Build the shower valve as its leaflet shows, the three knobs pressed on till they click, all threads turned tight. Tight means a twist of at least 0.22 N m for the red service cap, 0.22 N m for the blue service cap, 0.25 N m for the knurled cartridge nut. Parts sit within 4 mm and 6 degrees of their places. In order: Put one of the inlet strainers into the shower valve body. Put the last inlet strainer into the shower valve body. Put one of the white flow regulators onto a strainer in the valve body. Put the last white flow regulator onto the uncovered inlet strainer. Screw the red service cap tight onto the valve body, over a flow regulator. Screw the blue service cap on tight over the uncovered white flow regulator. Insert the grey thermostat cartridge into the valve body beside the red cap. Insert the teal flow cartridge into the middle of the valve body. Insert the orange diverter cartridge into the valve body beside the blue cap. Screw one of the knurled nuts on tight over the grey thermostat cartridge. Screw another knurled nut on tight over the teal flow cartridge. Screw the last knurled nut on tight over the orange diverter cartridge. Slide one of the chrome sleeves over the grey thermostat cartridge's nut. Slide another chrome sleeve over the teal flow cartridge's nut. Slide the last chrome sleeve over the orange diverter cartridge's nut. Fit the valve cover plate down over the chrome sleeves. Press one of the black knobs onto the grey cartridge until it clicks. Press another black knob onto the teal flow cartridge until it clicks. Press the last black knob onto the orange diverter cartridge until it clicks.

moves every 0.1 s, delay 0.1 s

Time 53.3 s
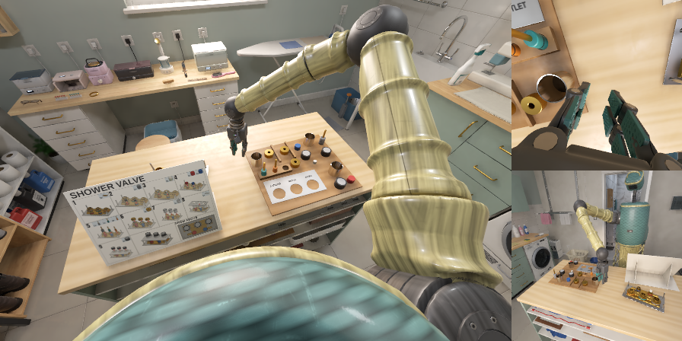C550 R481664419500600500402499517034e569535375 E484550

R565500501500489500500e555500486
R566499498500489499500e555500483
R566500496500489499500e554501481
R565500496500488500500e554502478
R565500496499488500500e553504476
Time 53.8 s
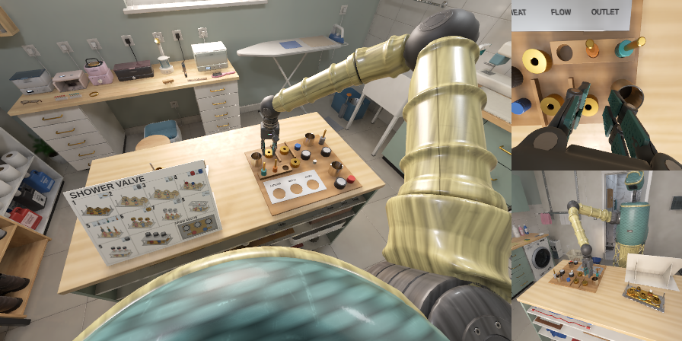C550 R517664420500600501400500496034e599535367 E484550

R566500496499489499500e551506474
R565500496500489499500e549507472
R563501495500489499500e546509471
R557502496499490500500e540510473
R551505496499491500500e534511476
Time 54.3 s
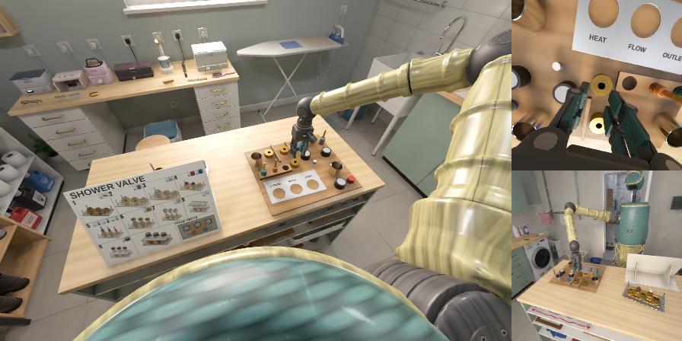C550 R552664419499600501403500475034e628538353 E484550

R541507498500493499500e526511481
R531510498500495499500
R519511499500497499500
R509511499
hold
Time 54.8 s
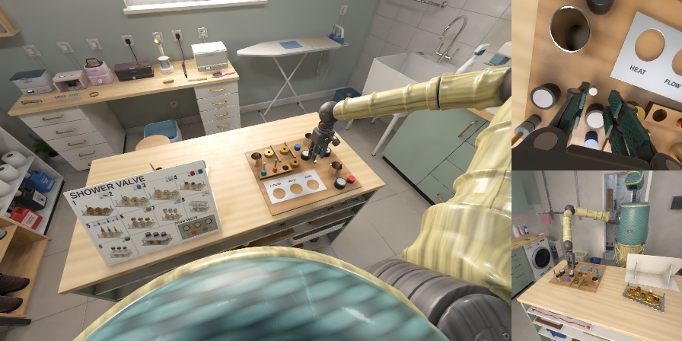C550 R573668419499600500407499463034e640544344 E484550

R500502499
hold
hold
R499499500
hold
